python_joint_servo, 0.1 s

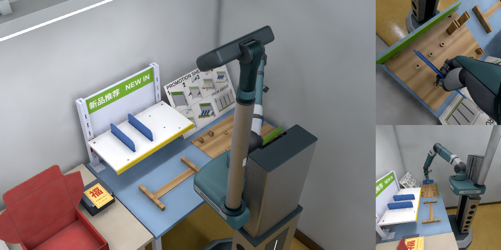R joints 46 53 89 37 -147, 428 -429 104, 11 -60 -79, -14 78 -61, 0, tips 19 62 111, 23 63 89, 5 66 92. Torso joints 706. Base. Camera -626 809 1466, 58 -45 -68, -62 -79 0
arm.servo_j([0.806, 0.934, 1.546, 0.654, -2.560])
arm.gripper.move(0.000)
arm.move_thumb(0.019, 0.062, 0.111)
arm.move_index(0.023, 0.063, 0.089)
arm.move_middle(0.005, 0.066, 0.092)
torso.move(0.706)
base.move(0.000, 0.000, 0.000)

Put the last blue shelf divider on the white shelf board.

arm.servo_j([0.732, 0.814, 1.698, 0.631, -2.469])
arm.move_thumb(0.021, 0.072, 0.104)
arm.move_index(0.022, 0.063, 0.090)
arm.move_middle(0.005, 0.065, 0.093)
